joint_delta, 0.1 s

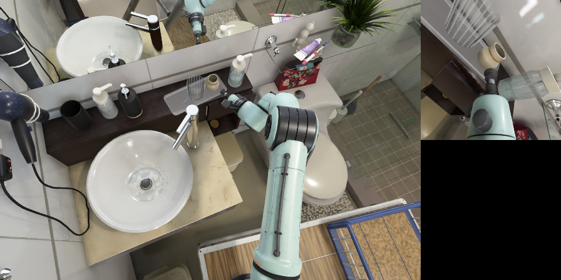R joints 112 69 -2 76 119 56 -30, 146 -792 209, 41 -88 -25, -33 -40 85, 40. Camera 375 -238 1070, -14 -37 -92, -97 23 5

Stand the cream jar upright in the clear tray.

R520457495563489525488500
